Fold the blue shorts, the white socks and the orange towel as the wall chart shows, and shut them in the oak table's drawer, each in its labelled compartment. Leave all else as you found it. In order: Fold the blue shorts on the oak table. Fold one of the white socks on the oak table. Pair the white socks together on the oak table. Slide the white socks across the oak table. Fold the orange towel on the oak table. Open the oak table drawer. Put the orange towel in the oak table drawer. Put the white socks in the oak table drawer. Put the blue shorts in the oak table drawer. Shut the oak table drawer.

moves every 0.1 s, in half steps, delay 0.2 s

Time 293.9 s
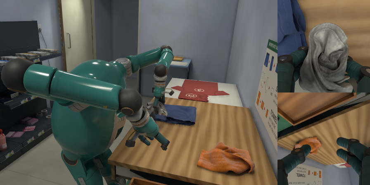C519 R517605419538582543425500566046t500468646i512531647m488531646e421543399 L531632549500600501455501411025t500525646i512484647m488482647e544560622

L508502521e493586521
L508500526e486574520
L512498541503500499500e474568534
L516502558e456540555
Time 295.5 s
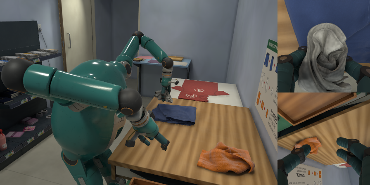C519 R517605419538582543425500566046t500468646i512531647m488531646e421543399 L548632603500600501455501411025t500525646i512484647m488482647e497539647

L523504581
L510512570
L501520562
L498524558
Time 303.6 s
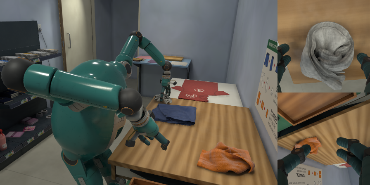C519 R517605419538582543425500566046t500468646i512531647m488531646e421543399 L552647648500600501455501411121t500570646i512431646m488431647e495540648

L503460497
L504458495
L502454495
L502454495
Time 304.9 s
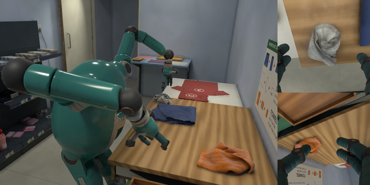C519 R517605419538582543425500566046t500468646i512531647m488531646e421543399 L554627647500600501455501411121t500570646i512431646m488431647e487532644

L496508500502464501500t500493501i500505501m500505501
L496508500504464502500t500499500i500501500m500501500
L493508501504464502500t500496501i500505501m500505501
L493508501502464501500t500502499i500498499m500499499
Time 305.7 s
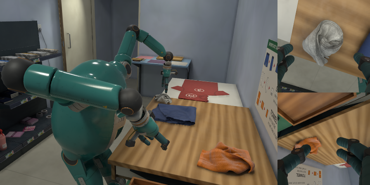C519 R517605419538582543425500566046t500468646i512531647m488531646e421543399 L552630647497600504505504400110t500564646i512437646m488437647e490530642

L494508499502466501500
L494508499502464501500
L496508500504464502500
L495506502504464502500
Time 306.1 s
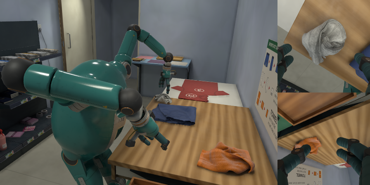C519 R517605419538582543425500566046t500468646i512531647m488531646e421543399 L550631647496600505527506404112t500565645i512436646m488436647e492529640

L495506502502464501500e504500500
L496508500503464499500
L495508502504464502500
L495508502504466502500
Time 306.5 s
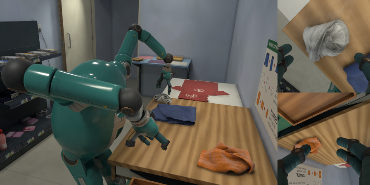C519 R517605419538582543425500566046t500468646i512531647m488531646e421543399 L549633647493600505555508417112t500565645i512436646m488436647e493528640

L496508500502466501500
L494508499502464501500
L493506501502464501500
L495506502502464501500
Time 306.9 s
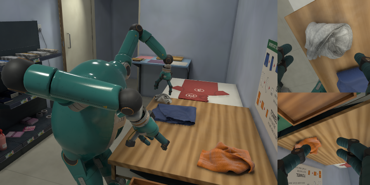C519 R517605419538582543425500566046t500468646i512531647m488531646e421543399 L548635647491599505575510434112t500565645i512436646m488436647e495528639

L496508500504464502500
L496508500504466502500
L493510501502468501500
L496522500502480501500
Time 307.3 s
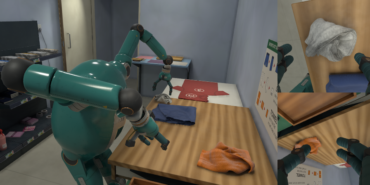C519 R517605419538582543425500566046t500468646i512531647m488531646e421543399 L547636648489599504588511454112t500565645i512436646m488436647e497528638

L494536499500492500500
L496542498
L496540500
L498530499
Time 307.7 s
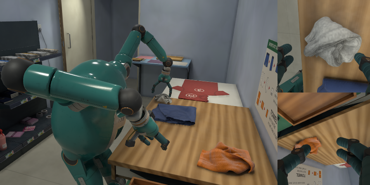C519 R517605419538582543425500566046t500468646i512531647m488531646e421543399 L545641648488599503595513472112t500565645i512436646m488436647e500529638

L498516499
L500508500
L500508500
hold
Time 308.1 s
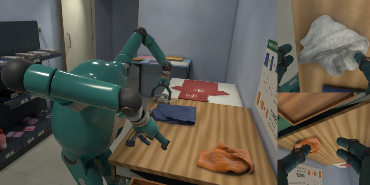C519 R517605419538582543425500566046t500468646i512531647m488531646e421543399 L545647648488599503595512472112t500565645i512436646m488436647e502533640

L500502500
hold
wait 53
L500500500502500501500
L500502500
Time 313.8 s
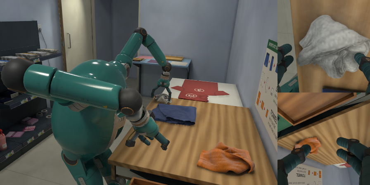C519 R517605419538582543425500566046t500468646i512531647m488531646e421543399 L545648648488599503595512472112t500565645i512436646m488436647e502534641

L500504500501500503500
L502504501501500503500
hold
L500500500
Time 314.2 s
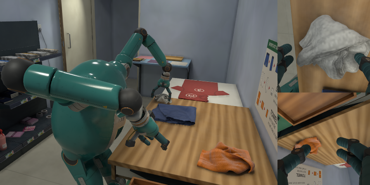C519 R517605419538582543425500566046t500468646i512531647m488531646e421543399 L545649648487599504595514472112t500565645i512436646m488436647e503534641

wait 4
Li500510501m500509501
Li500519503m500518503
Li500518502m500517502
Li500514500m500514500
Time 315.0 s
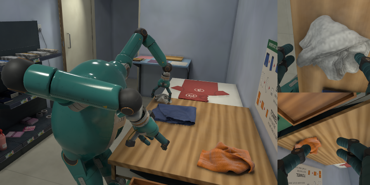C519 R517605419538582543425500566046t500468646i512531647m488531646e421543399 L545649648487599504595514472107t500565645i512441647m488441647e503534641

Li500509499m500509499
Li500507498m500507498
Lm500505499
hold
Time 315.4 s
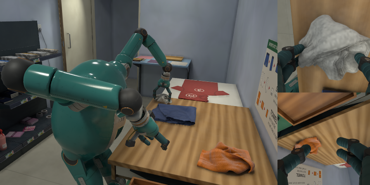C519 R517605419538582543425500566046t500468646i512531647m488531646e421543399 L545649648487599504595514472090t500565645i512459648m488458648e503534641

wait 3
Li500512501m500513500
Li500509502m500511501
Li500510501m500511501
Li500511500m500511500
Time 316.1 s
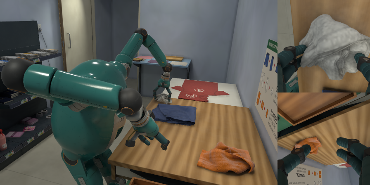C519 R517605419538582543425500566046t500468646i512531647m488531646e421543399 L545649648487599504595514472084t500565645i512464647m488464647e503534641

Li500512499m500512499
Li500512499m500512499
Li500511499m500510499
hold
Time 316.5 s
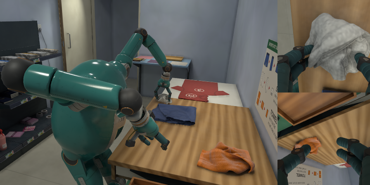C519 R517605419538582543425500566046t500468646i512531647m488531646e421543399 L545649648487599504595514472070t500565645i512478648m488479648e503534641

hold
hold
hold
hold
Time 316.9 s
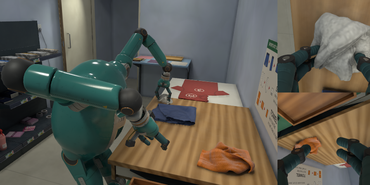C519 R517605419538582543425500566046t500468646i512531647m488531646e421543399 L545649648487599504595514472060t500565645i512489647m488489647e503534641

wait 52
L500494500t500488502i500486501m500486501
L500488500t500480500i500469500m500469500
L500486500t500486499i500471500m500471500
L500486500t500494499i500476499m500476499
L507480499499500497500
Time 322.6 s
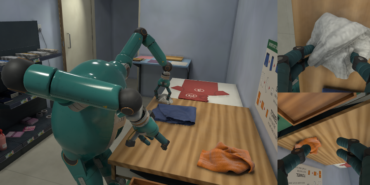C519 R517605419538582543425500566046t500468646i512531647m488531646e421543399 L545647648487599504595514472064t500551646i512470648m488470648e503534640

L513476499496500494500
L518472499497500492500
L518472499498500490500
L516472498498500490500
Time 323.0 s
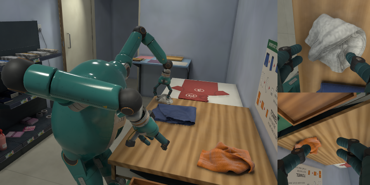C519 R517605419538582543425500566046t500468646i512531647m488531646e421543399 L547643647490599503595511471079t500549646i512453647m488453647e501531639

L517474497496500489500
L519472497496500489500
L518474499497500492500
L511484500
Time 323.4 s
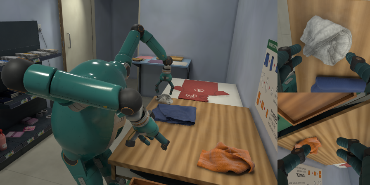C519 R517605419538582543425500566046t500468646i512531647m488531646e421543399 L551637647497600501596503471079t500549646i512452647m488452647e497528638

hold
hold
L492504503498512495500t500495500i500504500m500504500
L482508505495524491500t500494500
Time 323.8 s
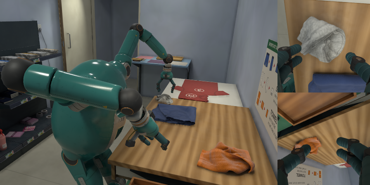C519 R517605419538582543425500566046t500468646i512531647m488531646e421543399 L553634647500600500596500471079t500549646i512452647m488452647e496527638

L477510507492530490500i500505500m500504500
L479510508491530491500i500505500m500505500
L479510508493530492500t500497500i500504500m500505500
L479512508493530490500t500496500m500502500
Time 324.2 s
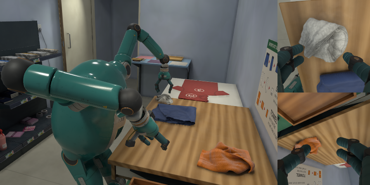C519 R517605419538582543425500566046t500468646i512531647m488531646e421543399 L549636648505600496589493455070t500543646i512457647m488456647e491527639

L479510508493530490500t500488499i500508499m500508499
L479510508493528490500t500497500i500503500m500503500
L479510508493528490500t500502500i500499500m500499500
L480510506493530490500m500497500
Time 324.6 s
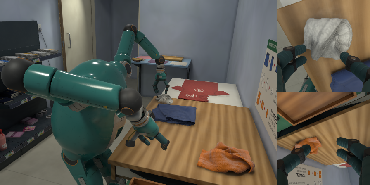C519 R517605419538582543425500566046t500468646i512531647m488531646e421543399 L545638649510599489576485437056t500536645i512463646m488463646e485529642

L480510506493530490500i500498500
L481510507494528493500
L489514506495518496500t500501500
L494520504
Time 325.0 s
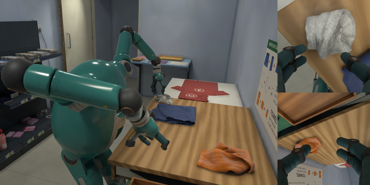C519 R517605419538582543425500566046t500468646i512531647m488531646e421543399 L541640651514597481560477423062t500540645i512461647m488460647e479532645

L497520503
L497520501
L497520501
L497522501
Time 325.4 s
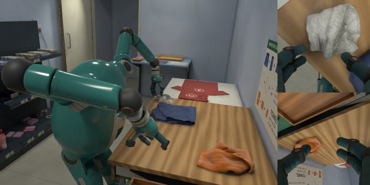C519 R517605419538582543425500566046t500468646i512531647m488531646e421543399 L539644651514597479555475421063t500540645i512461647m488460647e479534647

L499522502
L499520502
hold
hold
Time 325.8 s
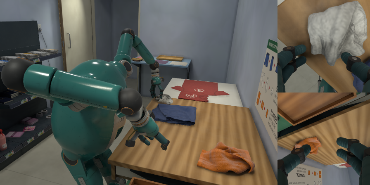C519 R517605419538582543425500566046t500468646i512531647m488531646e421543399 L539649652514597479555475421063t500540645i512461647m488460647e481536649

hold
hold
L504502500504500502500t500495500i500505500m500505500
L508504501507500503500
L507504499t500495500i500505500m500505500
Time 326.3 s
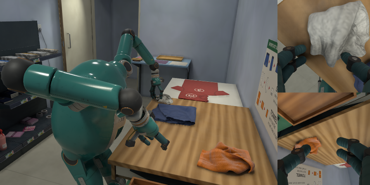C519 R517605419538582543425500566046t500468646i512531647m488531646e421543399 L539649652514597480556475421062t500540645i512461647m488460646e482537649

L503500497t500495500i500505500m500505500
L502498496t500495500i500505500m500505500
L503498497t500495500i500505500m500505500
L503498497t500495500i500505500m500505500
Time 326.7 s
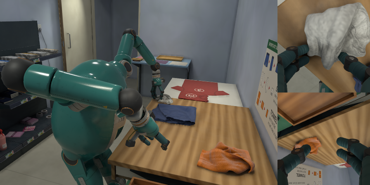C519 R517605419538582543425500566046t500468646i512531647m488531646e421543399 L540650651513598482556478420050t500534645i512467647m488467647e484536649

L504498495t500495500i500505500m500505500
Lt500495500i500505500m500505500
L502498496t500495500i500505500m500505500
L502500496t500495500i500505500m500505500
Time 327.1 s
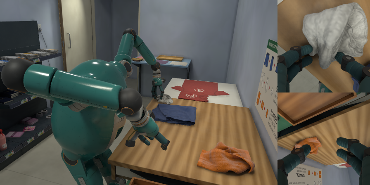C519 R517605419538582543425500566046t500468646i512531647m488531646e421543399 L541649651513598482556478420038t500528645i512473647m488472647e484536648

L504500495t500495500i500505500m500505500
L504498495t500495500i500505500m500505500
L502498495t500495500i500505500m500505500
L502498496t500495500i500505500m500505500
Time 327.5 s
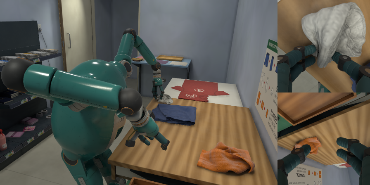C519 R517605419538582543425500566046t500468646i512531647m488531646e421543399 L541649650513598482556478420028t500523645i512478647m488478647e484536648

L503500497t500495500i500505500m500505500
L503500497t500495500i500505500m500505500
L502498495t500495500i500506500m500505500
L502498495t500495500i500506500m500505500
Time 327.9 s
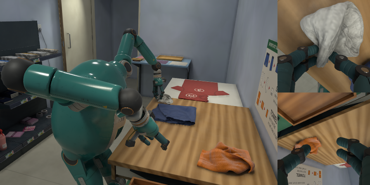C519 R517605419538582543425500566046t500468646i512531647m488531646e421543399 L542649649513598482556478420015t500516646i512484647m488484647e484536648

L503498497t500495500i500506500m500505500
Lt500495500i500506500m500505500
Lt500494500i500507499m500505500
Lt500493499i500508499m500506500
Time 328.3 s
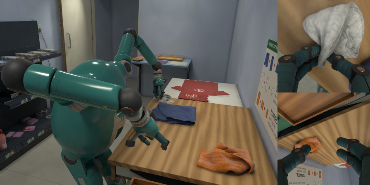C519 R517605419538582543425500566046t500468646i512531647m488531646e421543399 L543649648513598482556478420005t500511646i512489648m488489647e485536648

Lt500497498i500509498m500507499
Lt500498498i500504498m500508499
Lt500494497i500506497m500504498
Lt500489496i500508496m500506497
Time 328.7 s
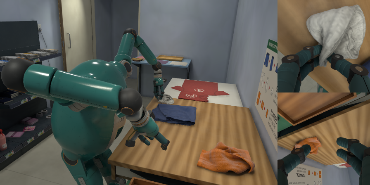C519 R517605419538582543425500566046t500468646i512531647m488531646e421543399 L543649648513598482556478420003t500512647i512492649m488493648e485536648

Lt500485494i500511495m500508495
Lt500483493i500513494m500510495
hold
L500498500499500502500
L505490504496496509500
L512482508494494519500
L514478508492492523500
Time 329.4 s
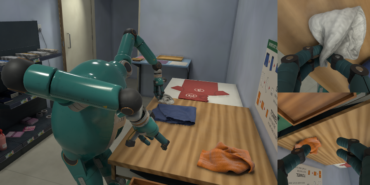C519 R517605419538582543425500566046t500468646i512531647m488531646e421543399 L543648648511598482556478420001t500511647i512491648m488493647e485536648

L514476508492490523500
L513476510492490523500
L513478510490490522500
L515482507491488520500
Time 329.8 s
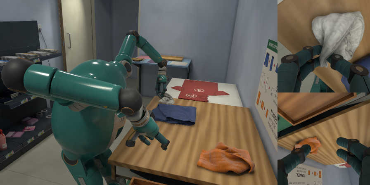C519 R517605419538582543425500566046t500468646i512531647m488531646e421543399 L545643650497597476565484426001t500510647i512491648m488493647e489539649

L516486503492486518500
L514490502493486516500
L514490502491486516500
L515490505491484516500
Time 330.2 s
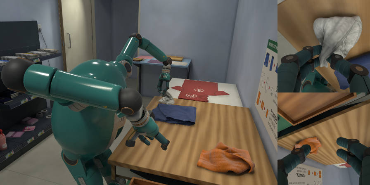C519 R517605419538582543425500566046t500468646i512531647m488531646e421543399 L548640651486594469573489433001t500510647i512491648m488493647e494544651

L515490505493484515500
L514490504493484515500
L516490503492486514500i500513495
L516490503491486516500
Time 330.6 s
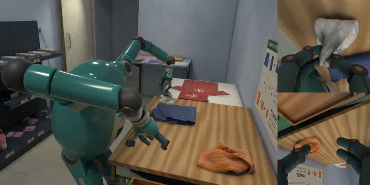C519 R517605419538582543425500566046t500468646i512531647m488531646e421543399 L551637652479590461582494442000t500509646i512492648m488494647e499549652

L514490502493486515500
L508494501496490509500
hold
L500500500
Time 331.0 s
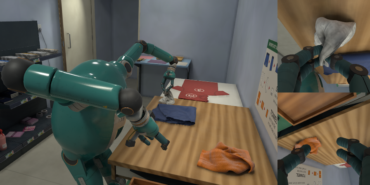C519 R517605419538582543425500566046t500468646i512531647m488531646e421543399 L554635652475585454588500452000t500509646i512492648m488494647e504555653

hold
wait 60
L500504491511498496500
L497508481520494494500
L496508479524492491500
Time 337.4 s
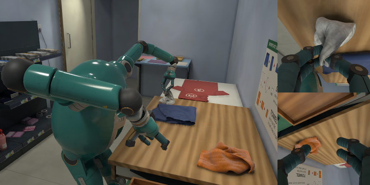C519 R517605419538582543425500566046t500468646i512531647m488531646e421543399 L554635652475585454588500452000t500509646i512492648m488494647e504556653

L498508479524492491500
L498508479526494492500
L498508479525494494500
L497510481525492494500
